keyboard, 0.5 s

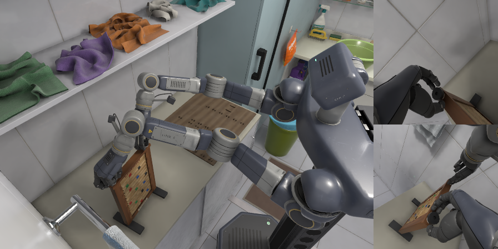R -162 715 624, 1 100 0, -34 0 -94, 34, tips 15 23 124, 24 71 126, 6 71 125, -10 40 64, -22 39 57. L -254 714 456, 0 100 -1, 76 0 65, 34, tips 15 -22 124, 24 -71 125, 6 -71 125, -10 -40 64, -22 -39 57. Base. Camera 1852, 0 70 71, 100 0 0

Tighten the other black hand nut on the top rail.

R> d1 r1 q1 x1 ring 0 0 1 little 1 0 1 L> d1 s1 x1 ring 0 0 1 little 0 0 1
